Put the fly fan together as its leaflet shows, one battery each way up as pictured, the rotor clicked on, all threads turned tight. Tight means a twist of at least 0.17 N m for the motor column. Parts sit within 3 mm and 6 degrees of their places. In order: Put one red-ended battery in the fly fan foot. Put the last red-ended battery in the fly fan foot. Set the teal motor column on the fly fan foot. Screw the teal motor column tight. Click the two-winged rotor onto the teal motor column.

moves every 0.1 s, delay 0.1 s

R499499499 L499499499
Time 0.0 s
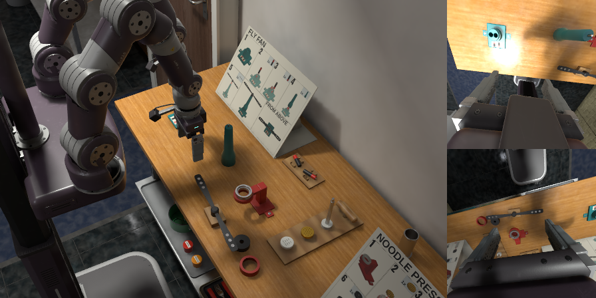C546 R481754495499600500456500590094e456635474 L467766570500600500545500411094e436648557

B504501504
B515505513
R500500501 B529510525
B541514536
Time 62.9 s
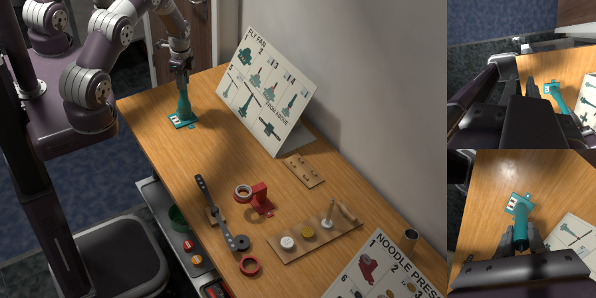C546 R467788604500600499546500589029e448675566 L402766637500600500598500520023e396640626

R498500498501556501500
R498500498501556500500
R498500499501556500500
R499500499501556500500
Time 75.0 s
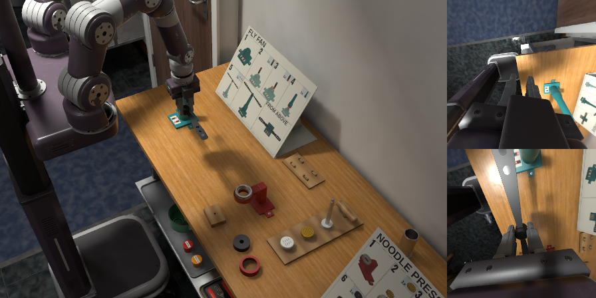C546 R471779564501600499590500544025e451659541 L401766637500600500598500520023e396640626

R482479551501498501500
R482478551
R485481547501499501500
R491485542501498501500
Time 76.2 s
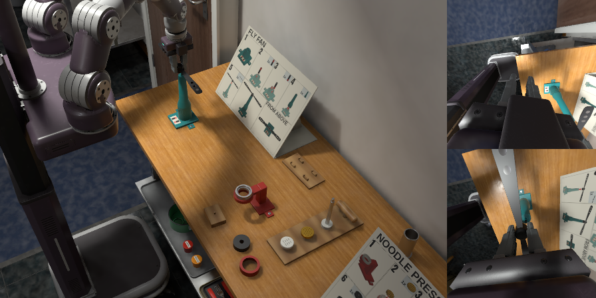C546 R465768601500600500588500548025e443662555 L401766637500600500598500520023e396640626

hold
R501499498
hold
hold
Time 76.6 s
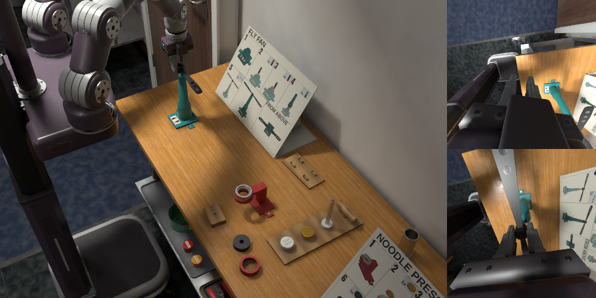C546 R466768601500600500588500548025e443662555 L402766637500600500598500520023e396640626

hold
R501503504500499500500
R503508509
R503510508500499500500
R502510503
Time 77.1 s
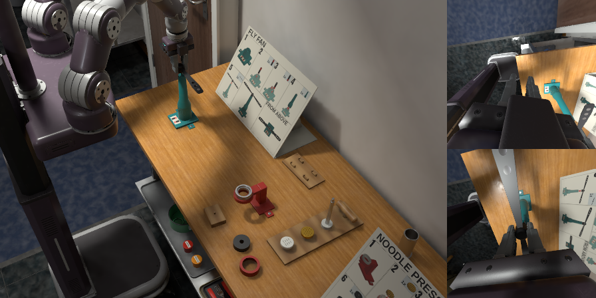C546 R466770603500600499587501549025e444665557 L401766637500600500598500520023e396640626

R500509500
R499509498
R499509498
R500509498
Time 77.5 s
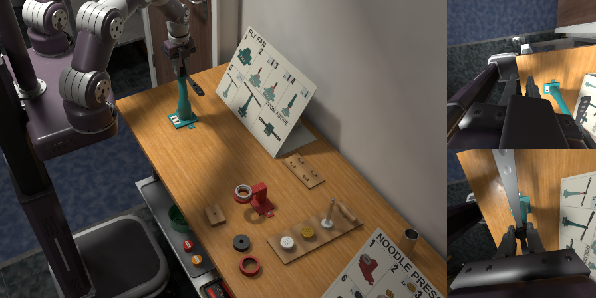C546 R467774604500600499587501549025e445668559 L401766637500600500598500520023e396640626

R500510498
R500513498
R500514498
hold
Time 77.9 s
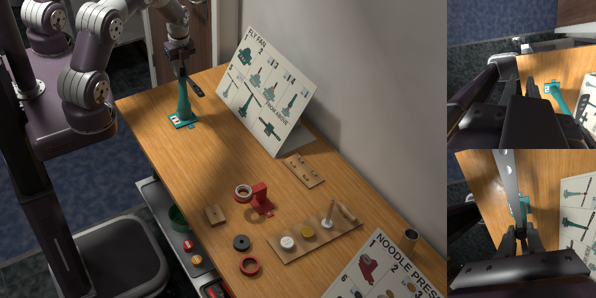C546 R467775604500600500587500549025e445670560 L401766636500600500598500520023e396640626

hold
hold
R499504498
R499500498
R499499498
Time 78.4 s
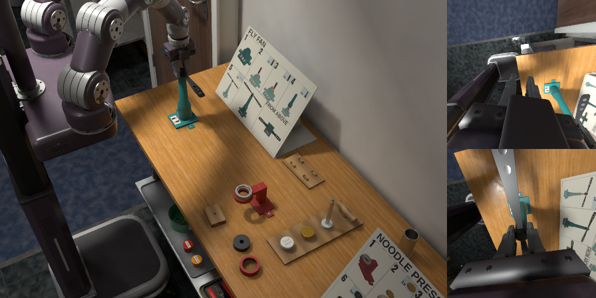C546 R467776604500600500587500549025e445670560 L401766636500600500598500520023e396640626

hold
hold
R499499498500500500523
hold
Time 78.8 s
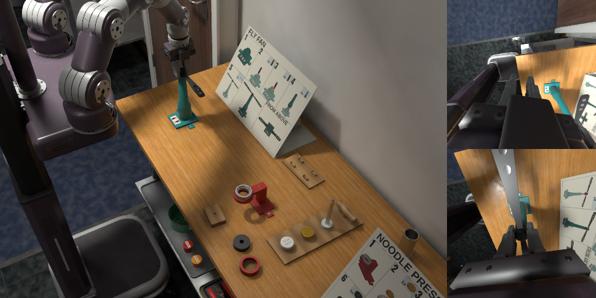C546 R467776604500600500587500549025e445669559 L401766637500600500598500520023e396640626

hold
hold
hold
hold
R500497498
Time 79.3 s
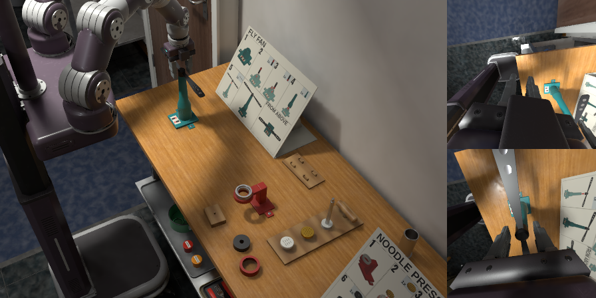C546 R467776604500600500587500549048e445669559 L401766637500600500598500520023e396640626

R500489498
R500480498
R497472498
R492471495
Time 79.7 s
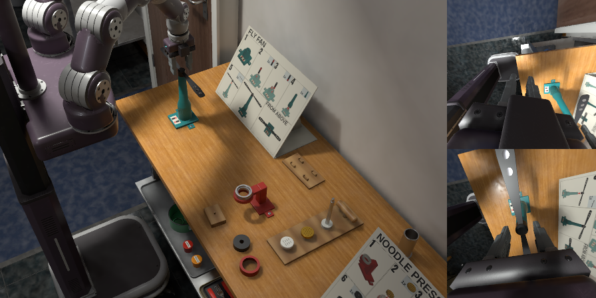C546 R467770604500600500587500549048e445666558 L402766637500600500598500520023e396640626

R480475488
R469482482
R465487479
R466490480
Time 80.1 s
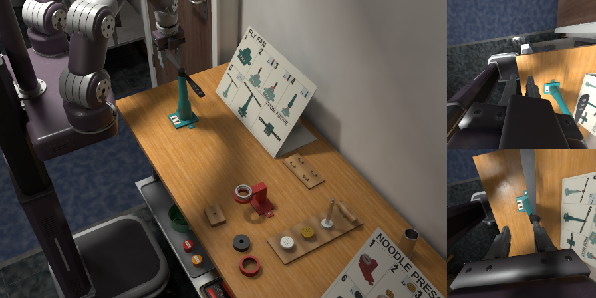C546 R457761599500600500587500549048e439656553 L401766637500600500598500520023e396640626

R473493484
R482495489
R491497494
hold
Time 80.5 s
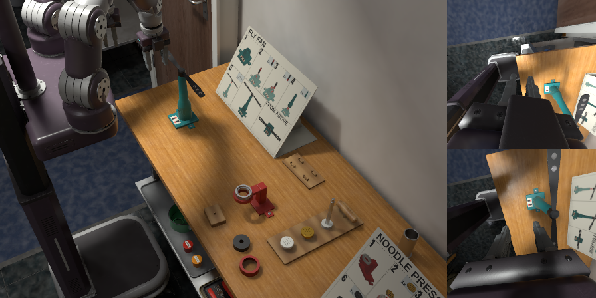C546 R448758593500600500587500549048e432650548 L401766637500600500598500520023e396640626

R499500498
hold
hold
hold
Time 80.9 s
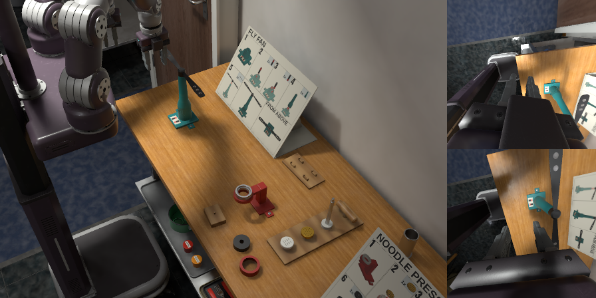C546 R447758593500600500587500549048e432650548 L402766637500600500598500520023e396640626

hold
hold
hold
hold
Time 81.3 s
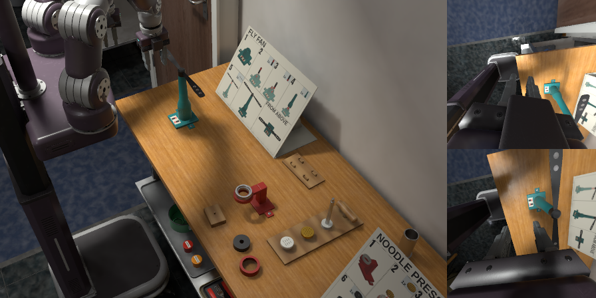C546 R447758593500600500587500549048e432650548 L401766637500600500598500520023e396640626

hold
hold
hold
hold
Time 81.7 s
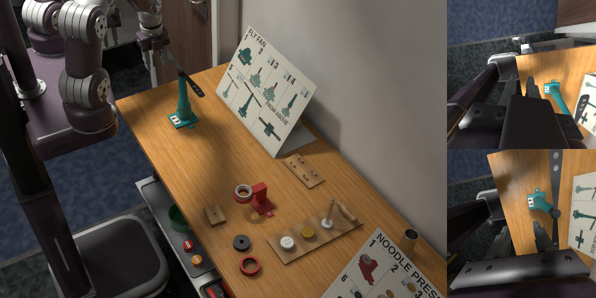C546 R447758593500600500587500549048e432650548 L401766637500600500598500520023e396640626

done
